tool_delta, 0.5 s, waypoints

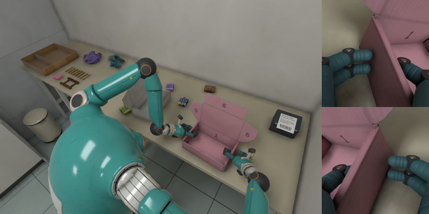R 283 818 458, -6 53 85, 91 37 -17, 35, tips 0 -27 129, 12 26 130, -12 25 131. L 110 820 595, 84 50 23, 44 -36 -82, 13, tips 0 17 129, 12 -13 129, -12 -14 129. Base. Camera 855, -7 71 70, 100 10 0

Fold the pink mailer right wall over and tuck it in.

R501501500500500500501t500500500i500500500m500500500 L506502496500502500520t500510500i500488501m500489501 B500500500
